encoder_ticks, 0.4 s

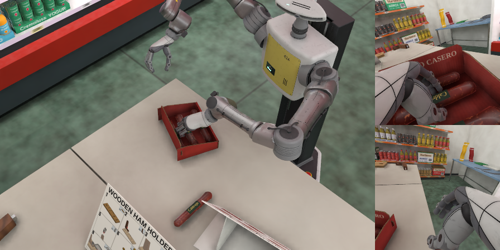R joints 124 93 -122 119 -108 37 -89, 583 -282 163, 23 42 -88, 94 -34 9, 47, tips 14 20 134, 25 82 135, 6 82 135, -12 83 131. L joints 84 49 -79 112 -133 55 -85, 600 -16 27, 8 -37 -93, -98 14 -14, 37, tips 14 -24 134, 25 -76 136, 7 -77 135, -11 -77 131. Torso joints 604. Base. Camera 1235 1050 1512, -33 -55 -76, -86 51 0
3461,3101,664,3408,822,2472,1037,47,14,20,134,25,82,135,6,82,135,-12,83,131,3008,2606,1147,3321,530,2669,1077,37,14,-24,134,25,-76,136,7,-77,135,-11,-77,131,604,0,0,2048

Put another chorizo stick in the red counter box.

3460,3101,664,3409,819,2472,1039,47,13,19,134,24,82,135,6,83,135,-12,83,131,3065,2630,1155,3321,609,2672,1050,35,14,-24,134,25,-76,136,7,-77,135,-11,-77,132,605,0,0,2048
